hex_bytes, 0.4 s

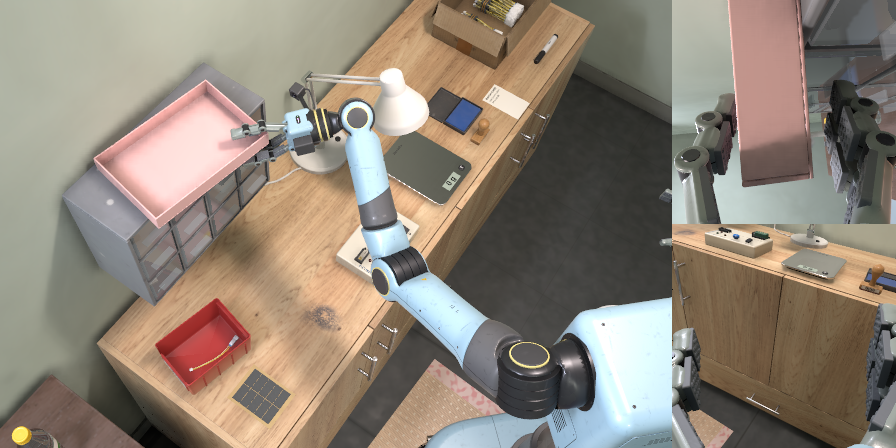R 878 1569 917, -98 7 19, 17 -17 97, 104. L -133 1175 827, -96 17 -20, 17 98 2, 61. Camera 1720, 4 87 49, 100 -4 0

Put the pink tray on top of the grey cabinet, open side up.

80080080080080080000280C8044577FF7EB7FD4F7
